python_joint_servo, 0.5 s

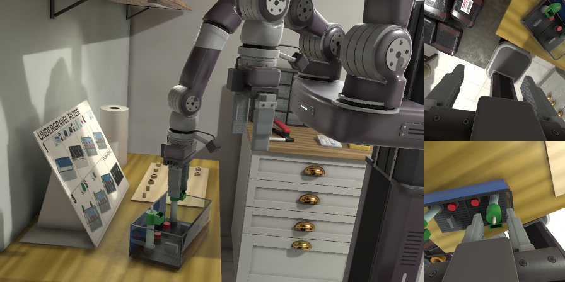R joints -33 62 13 82 -1 22 52, 428 51 114, 0 0 -100, -31 -95 0, 39. L joints 25 -4 34 119 0 31 -10, 302 302 333, -1 -1 -100, 25 -97 0, 94. Torso joints 783. Base. Camera 398 1010 519, -4 -96 -28, -100 2 9
right.servo_j([-0.580, 1.080, 0.235, 1.435, -0.012, 0.388, 0.911])
right.gripper.move(0.039)
left.servo_j([0.437, -0.064, 0.586, 2.082, 0.003, 0.546, -0.182])
left.gripper.move(0.094)
torso.move(0.783)
base.move(0.000, 0.000, 0.000)

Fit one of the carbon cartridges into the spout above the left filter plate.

right.servo_j([-0.523, 0.946, 0.253, 1.547, -0.029, 0.394, 0.861])
right.gripper.move(0.026)
left.servo_j([0.435, -0.063, 0.586, 2.081, 0.002, 0.545, -0.180])
